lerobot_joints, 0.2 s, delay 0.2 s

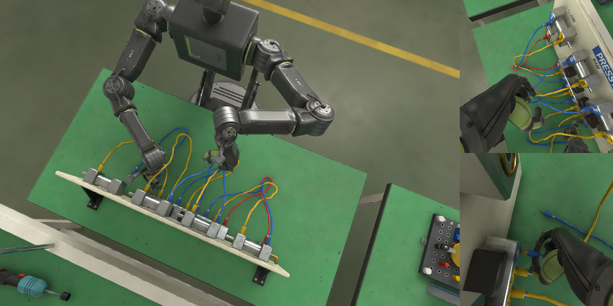R joints 81 7 -85 63 -116 90 -10, 615 -14 894, 43 42 -80, -20 -82 -54, 2, tips 18 34 106, 21 57 108, 7 46 62, -10 43 56, -22 42 51. L joints 117 48 -86 104 -84 103 -21, 485 202 1157, 39 -52 -76, 0 -82 57, 15, tips 17 -26 106, 17 -68 108, 6 -44 74, -10 -40 66, -21 -39 59. Torso joints 398. Base. Camera 640 328 2110, -22 -9 -97, -39 92 0
{"right_j1.pos": 81.2, "right_j2.pos": 6.8, "right_j3.pos": -84.9, "right_j4.pos": 63.0, "right_j5.pos": -115.8, "right_j6.pos": 89.6, "right_j7.pos": -9.7, "right_grip.pos": 2, "right_thumb_x.pos": 17.6, "right_thumb_y.pos": 34.0, "right_thumb_z.pos": 106.4, "right_index_x.pos": 21.4, "right_index_y.pos": 56.5, "right_index_z.pos": 107.8, "right_middle_x.pos": 6.7, "right_middle_y.pos": 45.5, "right_middle_z.pos": 62.4, "right_ring_x.pos": -10.0, "right_ring_y.pos": 43.4, "right_ring_z.pos": 55.9, "right_little_x.pos": -21.9, "right_little_y.pos": 41.9, "right_little_z.pos": 50.8, "left_j1.pos": 117.0, "left_j2.pos": 48.1, "left_j3.pos": -85.7, "left_j4.pos": 103.9, "left_j5.pos": -84.2, "left_j6.pos": 103.1, "left_j7.pos": -21.0, "left_grip.pos": 15, "left_thumb_x.pos": 17.0, "left_thumb_y.pos": -26.1, "left_thumb_z.pos": 106.4, "left_index_x.pos": 17.5, "left_index_y.pos": -67.6, "left_index_z.pos": 107.7, "left_middle_x.pos": 6.4, "left_middle_y.pos": -43.8, "left_middle_z.pos": 74.4, "left_ring_x.pos": -9.7, "left_ring_y.pos": -40.5, "left_ring_z.pos": 66.3, "left_little_x.pos": -21.5, "left_little_y.pos": -39.3, "left_little_z.pos": 59.3, "t1.pos": 397.8, "forward.pos": 0.0, "left.pos": 0.0, "turn_left.pos": 0.0}

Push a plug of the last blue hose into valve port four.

{"right_j1.pos": 81.2, "right_j2.pos": 6.7, "right_j3.pos": -85.0, "right_j4.pos": 62.9, "right_j5.pos": -115.9, "right_j6.pos": 89.6, "right_j7.pos": -9.6, "right_grip.pos": 0, "right_thumb_x.pos": 21.5, "right_thumb_y.pos": 45.0, "right_thumb_z.pos": 100.4, "right_index_x.pos": 20.8, "right_index_y.pos": 45.6, "right_index_z.pos": 100.7, "right_middle_x.pos": 6.7, "right_middle_y.pos": 44.7, "right_middle_z.pos": 61.8, "right_ring_x.pos": -10.4, "right_ring_y.pos": 43.9, "right_ring_z.pos": 55.0, "right_little_x.pos": -22.2, "right_little_y.pos": 41.7, "right_little_z.pos": 50.9, "left_j1.pos": 117.0, "left_j2.pos": 48.1, "left_j3.pos": -85.7, "left_j4.pos": 103.9, "left_j5.pos": -84.2, "left_j6.pos": 103.1, "left_j7.pos": -21.0, "left_grip.pos": 15, "left_thumb_x.pos": 17.0, "left_thumb_y.pos": -26.0, "left_thumb_z.pos": 106.4, "left_index_x.pos": 17.6, "left_index_y.pos": -67.8, "left_index_z.pos": 107.7, "left_middle_x.pos": 5.7, "left_middle_y.pos": -43.8, "left_middle_z.pos": 74.2, "left_ring_x.pos": -9.7, "left_ring_y.pos": -40.6, "left_ring_z.pos": 65.5, "left_little_x.pos": -21.4, "left_little_y.pos": -39.3, "left_little_z.pos": 59.1, "t1.pos": 397.8, "forward.pos": 0.0, "left.pos": -0.1, "turn_left.pos": 0.0}
